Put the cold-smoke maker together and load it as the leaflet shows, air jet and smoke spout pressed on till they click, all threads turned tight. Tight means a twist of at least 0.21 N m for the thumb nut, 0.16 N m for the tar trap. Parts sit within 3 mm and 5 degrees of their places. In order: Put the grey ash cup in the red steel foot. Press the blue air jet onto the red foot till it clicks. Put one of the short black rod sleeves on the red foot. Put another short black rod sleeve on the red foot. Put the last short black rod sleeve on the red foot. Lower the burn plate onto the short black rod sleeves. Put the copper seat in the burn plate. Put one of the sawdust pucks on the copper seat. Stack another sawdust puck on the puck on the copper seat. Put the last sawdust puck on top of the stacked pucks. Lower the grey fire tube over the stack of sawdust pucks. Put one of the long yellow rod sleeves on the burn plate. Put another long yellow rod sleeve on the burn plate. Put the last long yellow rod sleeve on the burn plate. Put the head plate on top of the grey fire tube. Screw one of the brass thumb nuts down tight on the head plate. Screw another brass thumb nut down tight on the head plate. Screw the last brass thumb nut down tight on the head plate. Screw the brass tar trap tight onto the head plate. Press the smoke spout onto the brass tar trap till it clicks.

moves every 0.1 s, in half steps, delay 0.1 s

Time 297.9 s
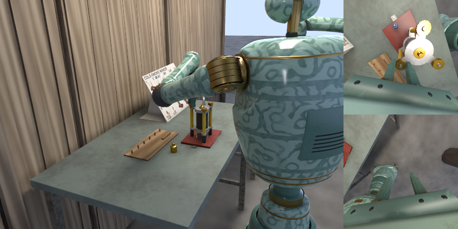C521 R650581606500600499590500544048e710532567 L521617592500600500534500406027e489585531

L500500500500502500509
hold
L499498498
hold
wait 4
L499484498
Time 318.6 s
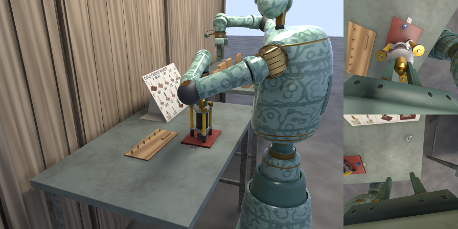C521 R571581687501600499529500596048e640532704 L533615586500600500592500462030e515580519

L501498502502596499500
L501498502500560500500
L501498502500520500500
hold
hold
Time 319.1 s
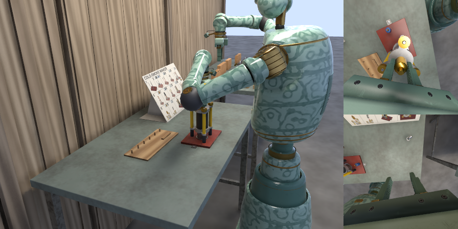C521 R571581686501600499529500596048e640532704 L533615586500600500550500413030e517586520

L501498502500500500510
L501498502500500500509
hold
hold
L501500497500476500500
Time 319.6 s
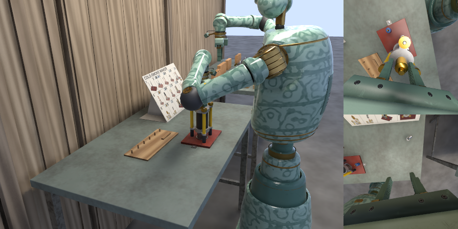C521 R571581687501600499529500596048e640532704 L533615586500600500550500413039e517586520

L501500497500434500500e493486494
L502498499500406500500
L502498499500400500500
L500500500500398500500
L500500500502396499500e492472492
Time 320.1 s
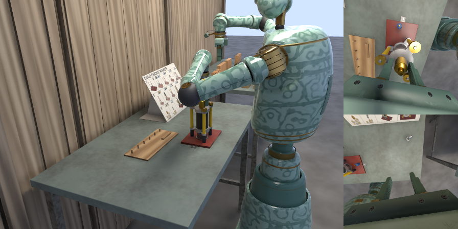C521 R571581687501600499529500596048e640532704 L533615586500600500595500468039e514578519

L500498500502398499500
L501498497500398500500
L501500497500396500500e493470499
L502500499500398500500
L500498500500398500500
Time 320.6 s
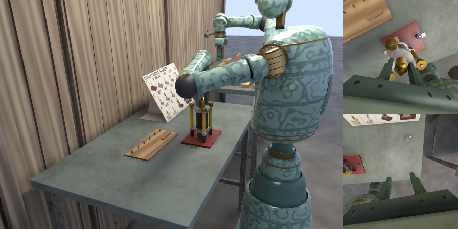C521 R571581687501600499529500596048e640532704 L533615586500600501584500554039e512572517

L500498500500398500500
L502498499500396500500e496474502
L502498499500396500500
L499500498500398500500
L499500498500398500500
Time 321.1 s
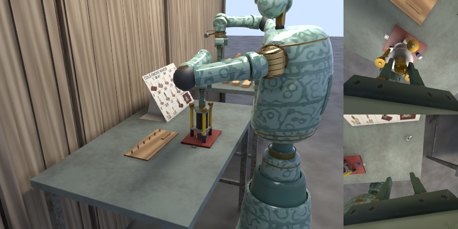C521 R571581687501600499529500596048e640532704 L533615586500600501492499600039e511562517

L502498499500396500500
L502498499500398500500
L500498500500398500500e499478503
L500500500499398498500
L502500499499396498500
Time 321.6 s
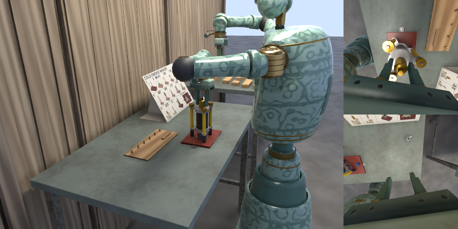C521 R571581687501600499529500596048e640533704 L533615586500600501412499548039e510554517

L502498499500398500500
L502498499500396500500
L499500498500398500500
L499500498500398500500
L502498499500398500500
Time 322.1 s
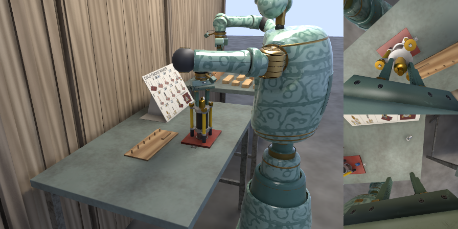C521 R571581687501600499529500596048e640532704 L533615586500600501408500462039e511547518

L502498499500396500500e503478507
L500498500500398500500
L500498500500420500500
L502498499500462500500
L502500499
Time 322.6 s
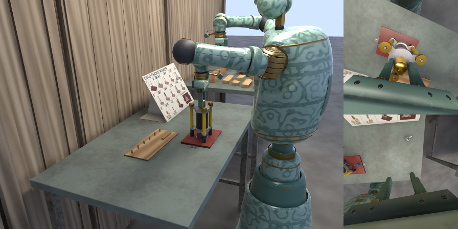C521 R570581687501600499529500596048e640533704 L533615586500600501474501403039e512540520

hold
L500500500500502500460
hold
hold
hold
